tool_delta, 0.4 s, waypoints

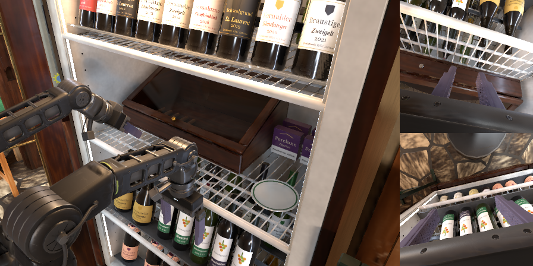R -43 673 613, 0 100 0, -78 0 63, 110. L -215 493 856, 37 73 57, -83 -1 56, 41. Camera 1808, 1 50 87, 100 -1 0

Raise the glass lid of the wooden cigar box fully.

R499500500 L426457525499478497495
